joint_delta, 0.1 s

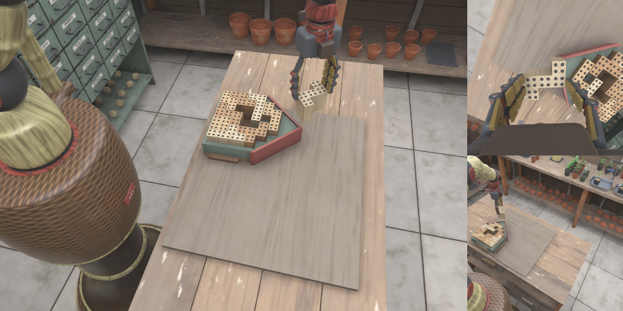R joints -25 32 22 73 0 51 87, 656 293 1032, 2 1 -100, -88 -47 -2, 80. Torso joints 320. Base. Camera 605 -425 1646, -15 60 -78, 98 16 -6

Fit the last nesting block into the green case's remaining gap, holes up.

R485411535598499467301490 B500500500
